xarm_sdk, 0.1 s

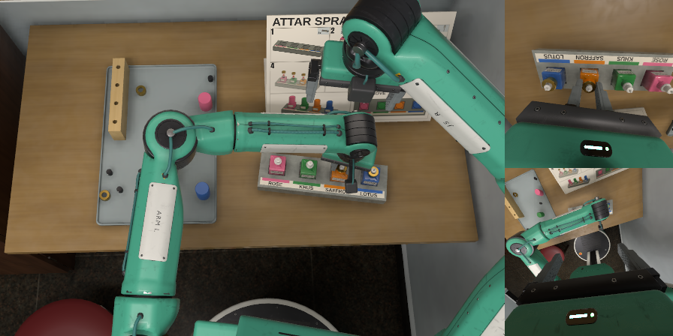R 490 -47 561, 0 1 -100, 0 -100 -1, 110. L 545 -102 82, 0 1 -100, 16 99 1, 25. Base. Camera 101 60 1344, 32 3 -95, 11 -99 0
right.set_servo_cartesian([489.8, -47.3, 561.1, -179.6, -0.2, -0.1])
right.set_gripper_position(850)
left.set_servo_cartesian([545.3, -102.1, 82.5, 179.7, 0.1, 171.1])
left.set_gripper_position(194)
base.move(0.0, 0.0, 0.0)

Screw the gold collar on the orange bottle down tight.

right.set_servo_cartesian([489.8, -47.0, 561.4, -179.6, -0.2, 0.0])
left.set_servo_cartesian([546.1, -101.5, 81.5, 179.7, 0.0, 141.6])
left.set_gripper_position(106)
